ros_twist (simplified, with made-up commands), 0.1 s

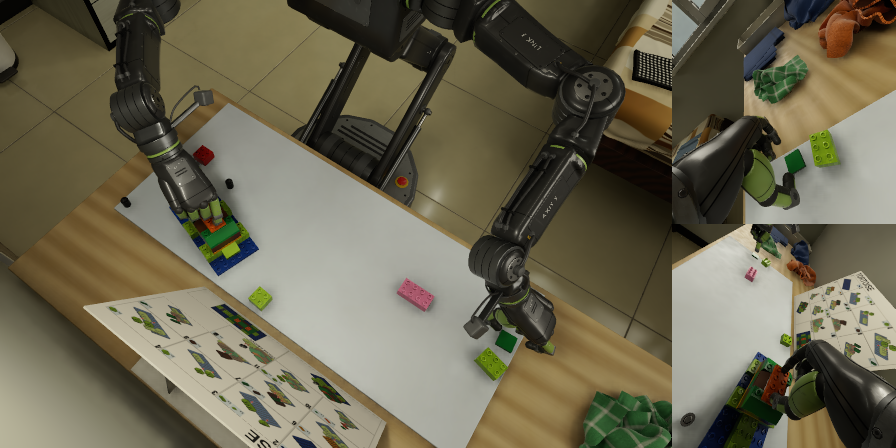R 586 57 105, 1 0 -100, 28 96 1, 20, tips 15 25 124, 15 74 125, 6 45 63, -10 43 56, -22 42 51. L 437 638 38, -1 0 -100, 7 -100 0, 29, tips 16 -16 107, 16 -77 107, 6 -43 74, -10 -41 66, -21 -39 59. Base. Camera 808 480 877, -39 -25 -89, -58 81 3

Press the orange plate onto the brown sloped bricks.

right_twist: {linear: {x: -0.002, y: -0.001, z: -0.020}, angular: {x: -0.04, y: 0.02, z: -0.01}}
right_gripper: {position: 0.005}
right_thumb: {thumb_x: 0.000, thumb_y: 0.000, thumb_z: 0.000}
right_index: {index_x: 0.000, index_y: 0.000, index_z: 0.000}
right_middle: {middle_x: 0.000, middle_y: 0.000, middle_z: 0.000}
right_ring: {ring_x: 0.000, ring_y: 0.000, ring_z: 0.000}
right_little: {little_x: 0.000, little_y: 0.000, little_z: 0.000}
left_twist: {linear: {x: -0.003, y: -0.002, z: 0.003}, angular: {x: 0.00, y: 0.00, z: 0.00}}
left_gripper: {position: 0.029}
left_thumb: {thumb_x: 0.000, thumb_y: 0.000, thumb_z: 0.000}
left_index: {index_x: 0.000, index_y: 0.000, index_z: 0.000}
left_middle: {middle_x: 0.000, middle_y: 0.000, middle_z: 0.000}
left_ring: {ring_x: 0.000, ring_y: 0.000, ring_z: 0.000}
left_little: {little_x: 0.000, little_y: 0.000, little_z: 0.000}
cmd_vel: {linear: {x: 0.000, y: 0.000}, angular: {z: 0.00}}
